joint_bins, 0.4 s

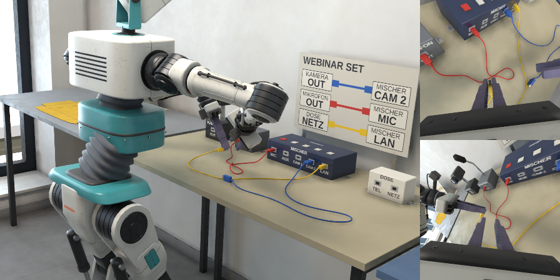R joints 41 85 -71 134 -115 16 59, 402 -165 120, 51 66 -56, 13 -70 -71, 27. L joints 51 17 -59 96 -121 81 29, 472 -48 67, 12 -45 -89, -58 -76 30, 12. Torso joints 354. Base. Camera -942 -1388 641, 68 68 -27, 72 -70 4

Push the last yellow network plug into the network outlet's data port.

128 128 128 128 128 128 128 53 111 129 140 144 114 115 179 0 128 128 128 128
